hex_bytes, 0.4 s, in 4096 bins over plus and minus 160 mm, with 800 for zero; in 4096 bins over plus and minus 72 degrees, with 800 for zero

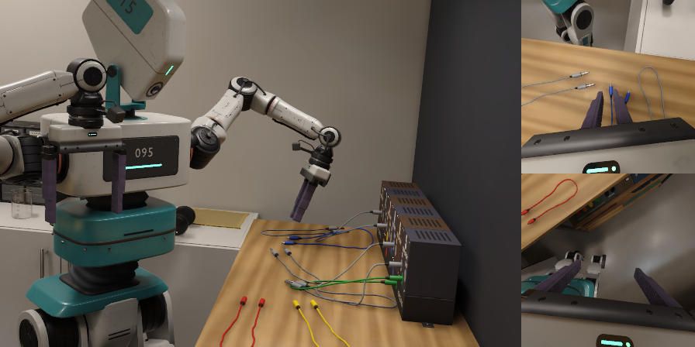R -318 308 1174, 0 100 0, -71 0 -70, 128. L 136 459 1844, -33 94 -6, -19 0 98, 23. Base. Camera 552, 1 18 98, 100 -6 0

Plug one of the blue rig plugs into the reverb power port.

80080080080080080000085B8358467B78048CBD2B800800800
